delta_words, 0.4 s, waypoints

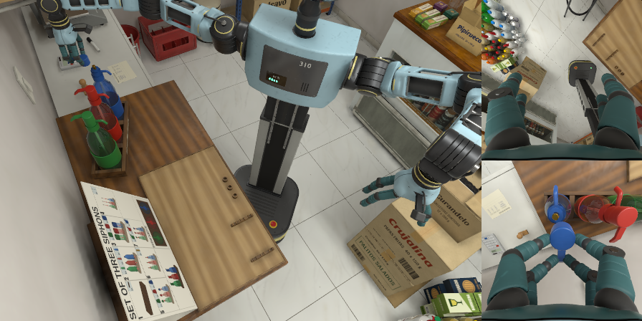R -542 806 934, 2 100 -1, 17 -1 -99, 28, tips 19 -21 130, 19 24 130, -19 9 130, -19 -12 130. L 404 660 314, 0 100 0, -94 0 35, 112, tips 19 66 131, 19 -66 131, -19 -66 131, -19 66 131. Base. Camera 1165, 5 84 54, 100 -7 0

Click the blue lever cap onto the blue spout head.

R left 10 down 7 away 9 tipaway 1 tipleft 1 close 14t500527487i500458475m500462470r500537473 L right 1 tipaway 0 B500500500
